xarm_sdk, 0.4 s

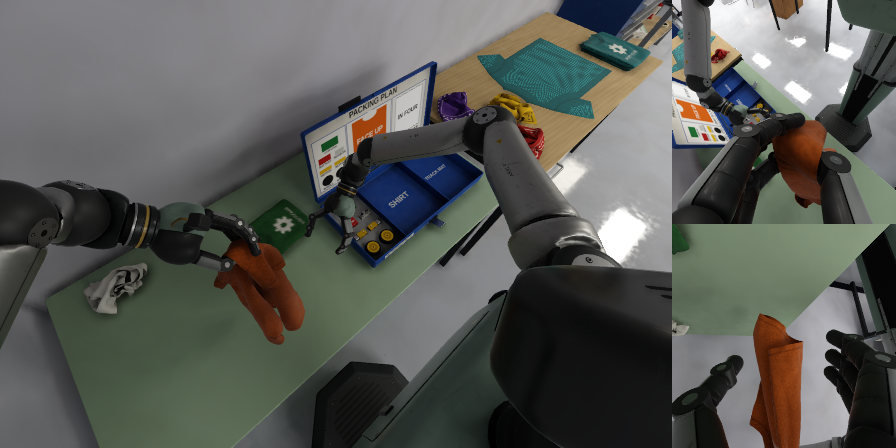R 521 -156 262, -28 74 -61, -93 -36 0, 92, tips 0 -56 145, 23 54 147, 0 54 147, -23 54 147. L 460 63 591, -34 -66 -67, -67 67 -33, 0, tips 0 2 142, 23 12 140, 0 -10 150, -23 12 140. Base. Camera 191 115 1053, 38 -36 -85, -65 -76 3
right.set_servo_cartesian([521.2, -155.9, 262.4, -179.8, 52.3, -69.0])
right.set_gripper_position(622)
right.move_thumb(0.0, -55.7, 144.7)
right.move_index(23.0, 54.2, 146.9)
right.move_middle(0.0, 54.2, 146.7)
right.move_ring(-23.0, 53.9, 146.7)
left.set_servo_cartesian([460.4, 63.1, 591.0, -154.0, -42.0, -153.0])
left.set_gripper_position(0)
left.move_thumb(0.0, 1.6, 141.7)
left.move_index(23.0, 12.1, 140.4)
left.move_middle(0.0, -10.4, 150.3)
left.move_ring(-23.0, 11.5, 140.5)
base.move(0.0, 0.0, 0.0)

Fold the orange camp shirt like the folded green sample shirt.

right.set_servo_cartesian([521.1, -160.7, 260.7, -180.7, 54.4, -66.5])
right.set_gripper_position(624)
right.move_thumb(0.0, -56.5, 145.0)
right.move_index(23.0, 54.6, 146.9)
right.move_middle(0.0, 54.3, 146.5)
right.move_ring(-23.0, 54.3, 146.7)
left.set_servo_cartesian([449.8, 51.2, 586.7, -154.5, -41.9, -161.7])
left.move_thumb(0.0, -14.1, 131.7)
left.move_index(23.0, 12.7, 140.0)
left.move_middle(0.0, 13.8, 139.5)
left.move_ring(-23.0, 12.8, 139.6)
base.move(-0.1, -0.1, 0.0)
